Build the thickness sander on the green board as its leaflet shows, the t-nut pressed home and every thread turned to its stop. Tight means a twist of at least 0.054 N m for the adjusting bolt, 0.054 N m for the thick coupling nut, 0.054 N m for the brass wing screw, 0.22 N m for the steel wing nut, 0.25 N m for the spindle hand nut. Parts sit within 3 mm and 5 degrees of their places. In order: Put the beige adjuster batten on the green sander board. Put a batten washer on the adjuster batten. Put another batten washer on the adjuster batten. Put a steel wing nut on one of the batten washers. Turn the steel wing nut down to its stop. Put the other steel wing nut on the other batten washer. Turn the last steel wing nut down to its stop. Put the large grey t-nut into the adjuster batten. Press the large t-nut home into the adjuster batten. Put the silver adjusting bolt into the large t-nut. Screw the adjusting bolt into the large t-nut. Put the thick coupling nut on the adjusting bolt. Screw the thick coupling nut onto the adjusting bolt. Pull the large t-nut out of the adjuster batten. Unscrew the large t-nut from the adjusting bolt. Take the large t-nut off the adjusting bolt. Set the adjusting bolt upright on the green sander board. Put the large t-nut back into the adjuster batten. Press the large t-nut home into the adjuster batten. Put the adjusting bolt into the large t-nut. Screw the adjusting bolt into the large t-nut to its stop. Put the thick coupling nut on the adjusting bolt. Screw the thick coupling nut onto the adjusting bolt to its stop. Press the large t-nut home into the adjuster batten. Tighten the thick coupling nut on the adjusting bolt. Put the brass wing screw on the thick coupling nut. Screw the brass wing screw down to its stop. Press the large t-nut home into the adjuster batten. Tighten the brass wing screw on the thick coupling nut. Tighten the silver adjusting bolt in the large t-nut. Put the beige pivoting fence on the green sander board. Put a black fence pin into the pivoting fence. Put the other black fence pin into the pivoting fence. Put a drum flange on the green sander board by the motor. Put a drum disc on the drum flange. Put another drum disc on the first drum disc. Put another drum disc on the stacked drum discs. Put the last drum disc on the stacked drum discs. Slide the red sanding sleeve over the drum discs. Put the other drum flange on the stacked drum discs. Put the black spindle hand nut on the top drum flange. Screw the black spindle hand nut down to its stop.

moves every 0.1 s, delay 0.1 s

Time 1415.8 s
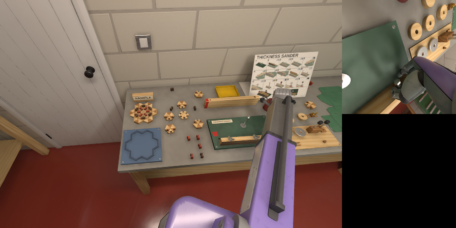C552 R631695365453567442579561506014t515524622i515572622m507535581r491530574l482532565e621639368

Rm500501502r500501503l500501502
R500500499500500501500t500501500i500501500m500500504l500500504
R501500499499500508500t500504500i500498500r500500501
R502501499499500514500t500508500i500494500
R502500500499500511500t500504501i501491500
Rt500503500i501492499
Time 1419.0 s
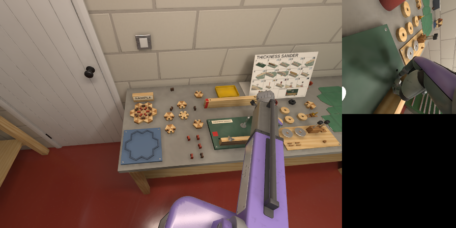C552 R630695365474579445593536507002t515532621i516567623m507532573r492528567l483529558e607640365

Rt500496501l500502508
Rm500501505r500500504
R499499499500501500500m499501503r500501503l500501504
R500499499t500501500m499501503r500501503l500501504
hold
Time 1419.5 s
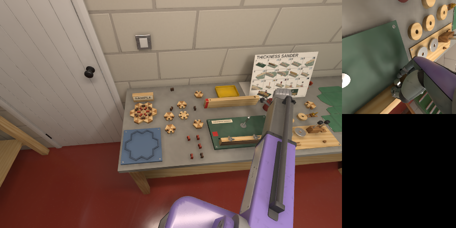C552 R631695365453566442578562506011t515525622i515569623m507534583r492530575l482531567e621639368

Rm500501503r500501502
Rm500501502l500501502
hold
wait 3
R501500499499500508500t500504500i500497500
R502500499499499514500t500505500i500496500
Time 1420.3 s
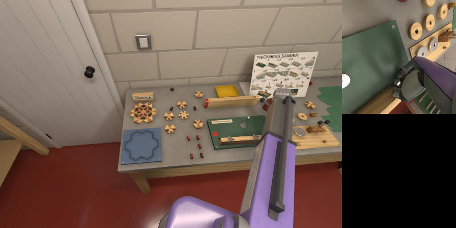C552 R631695365452566442578562506011t515526622i515570623m506536587r492531578l482532570e621639368

R503500499499499512500t500505500i500495500
R501500499500500505500t500505500i500495500
Rt500501500i500499500
R499499499500500496500t501506498i501494499m500500499r500500498l501500499
R498497499501500482500t501511496i502489497m500498496r500499496l501499496
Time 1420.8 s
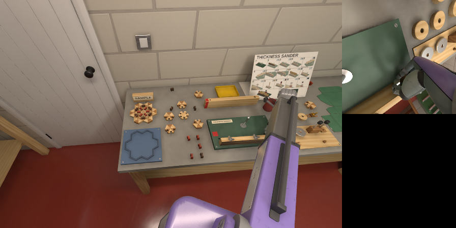C552 R631695365444559441570572506003t515532622i515564622m506536587r492531578l482532570e628640369

R495496498503500467500t501514495i502486496
R493496498506500458500i502488497m500498496r500499496l501499496
R492497498507501455500t502512496m501498496r500499496l502500496
R492498498509501455500m501498496r500499496
R492499498510500455500m500499496r500499496l501500496
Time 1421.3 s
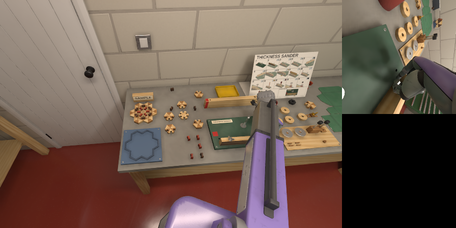C552 R630695365488584447598519507000t515535621i516562622m507533581r492530573l483531564e603640364

R493501498509498455500m500499496r500499496l500499496
R493502498507498457500m500499496r500499496l500499496
R495501499505498472500m500499496r500499496l500500497
Rt502510497i501488497m500499496r500499496
hold
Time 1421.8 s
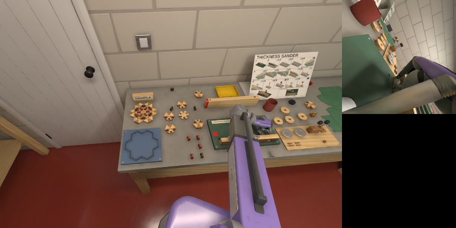C552 R629695364542580458590457508000t515536621i516563622m507532575r492528567l483531558e577657357

Rt502509497m500500497r500500497l500500499
Rt502508497i502489497m500501498
Rt501504499i501494499m500500499r500500499
Rt500501500i500499500m500500501r500500501l500500501
R502499499498501511500t500499500i500501500
R505498500494502530500
R508498500491501546500t500499500
